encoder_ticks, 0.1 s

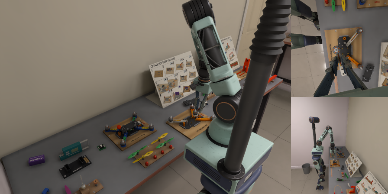R joints -8 31 -52 134 49 35 -2, 310 -209 129, 4 0 -100, 98 17 4, 15. Torso joints 428. Base. Camera -277 664 833, 66 -54 -53, -64 -77 -1
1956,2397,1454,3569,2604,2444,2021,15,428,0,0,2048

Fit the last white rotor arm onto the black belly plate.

1953,2396,1496,3569,2544,2462,1931,9,428,0,0,2048
